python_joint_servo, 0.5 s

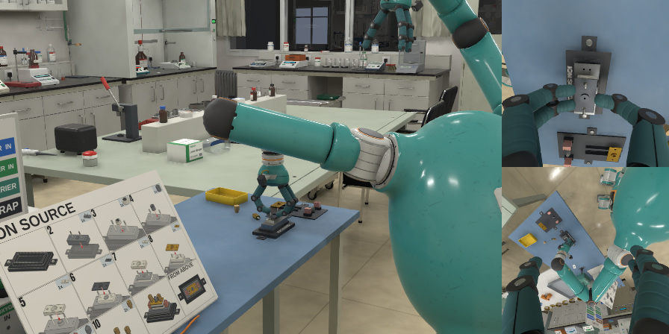R joints 163 35 -51 68 132 -115 -91, 283 64 507, -3 26 -97, -99 -14 -1, 126, tips 0 -75 146, 12 74 147, -12 74 147. L joints 128 101 -105 127 -80 75 89, 395 325 44, -5 0 -100, 77 64 -4, 24, tips 0 21 128, 12 -20 131, -12 -20 131. Torso joints 368. Base. Camera -1019 911 567, 91 -33 -24, -35 -94 -1
right.servo_j([2.845, 0.608, -0.889, 1.189, 2.301, -2.005, -1.586])
right.gripper.move(0.126)
right.move_thumb(0.000, -0.075, 0.146)
right.move_index(0.012, 0.074, 0.147)
right.move_middle(-0.012, 0.074, 0.147)
left.servo_j([2.228, 1.755, -1.840, 2.222, -1.391, 1.315, 1.553])
left.gripper.move(0.024)
left.move_thumb(0.000, 0.021, 0.128)
left.move_index(0.012, -0.020, 0.131)
left.move_middle(-0.012, -0.020, 0.131)
torso.move(0.368)
base.move(0.000, 0.000, 0.000)

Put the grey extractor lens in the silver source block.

left.servo_j([2.212, 1.750, -1.845, 2.223, -1.406, 1.298, 1.557])
left.gripper.move(0.009)
left.move_thumb(0.000, 0.013, 0.124)
left.move_index(0.012, -0.014, 0.128)
left.move_middle(-0.012, -0.013, 0.128)
